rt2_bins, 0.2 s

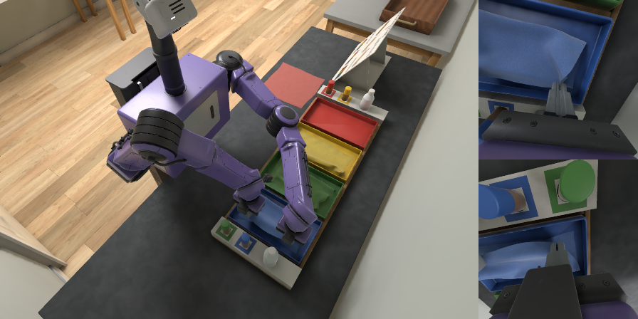R 381 -94 869, 0 0 -100, -100 1 0, 2. L 547 -101 872, 0 0 -100, 100 -1 0, 2. Base. Camera 600 -436 1800, -33 45 -83, 83 56 -3

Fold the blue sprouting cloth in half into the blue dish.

0 128 126 124 128 128 128 255 128 125 125 128 128 128 244 128 128 128
